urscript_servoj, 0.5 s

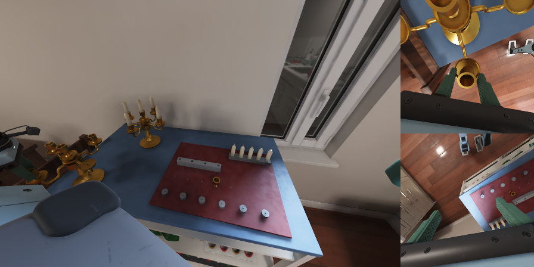R joints 139 34 -67 109 128 -115 89, 335 -147 480, 0 0 -100, 0 100 0, 110. L joints 63 132 -81 99 122 -57 122, 123 710 195, 4 0 -100, -30 -95 -1, 42. Torso joints 447. Base. Head 30 36. Camera 166 44 586, 70 40 -59, 50 -87 0
servoj([2.4324, 0.5942, -1.1664, 1.8990, 2.2256, -2.0152, 1.5454]) # right
rq_move(0) # right
servoj([1.0909, 2.3093, -1.4075, 1.7237, 2.1368, -0.9930, 2.1279]) # left
rq_move(159) # left
set_torso([0.447])
set_base([0.000, 0.000, 0.0000])
set_head([0.5251, 0.6352])

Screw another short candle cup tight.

rq_move(255) # left
